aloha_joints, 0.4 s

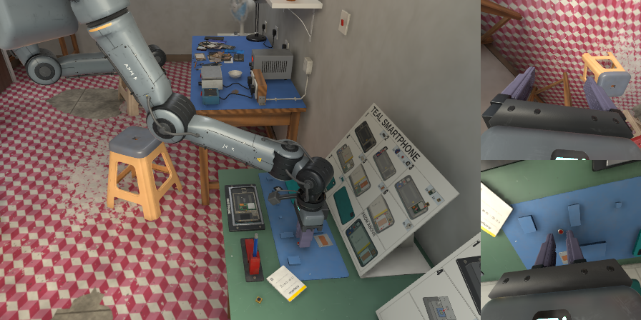R joints 10 17 68 61 20 -81 -38, 212 -708 28, 0 0 -100, 77 63 0, 23. L joints 12 -6 -25 79 -4 -92 30, 461 38 81, 0 0 -100, 0 100 0, 94. Torso joints 609. Base. Camera -414 -901 721, 69 44 -58, 55 -83 3
[0.210, -0.102, -0.433, 1.371, -0.078, -1.604, 0.522, 1.00, 0.179, 0.305, 1.185, 1.067, 0.343, -1.405, -0.656, 0.25, 0.609, 0.000, 0.000, 0.000]

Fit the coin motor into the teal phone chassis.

[0.211, -0.102, -0.433, 1.369, -0.078, -1.603, 0.522, 1.00, 0.199, 0.317, 1.198, 0.998, 0.344, -1.348, -0.669, 0.25, 0.609, 0.000, 0.000, 0.000]
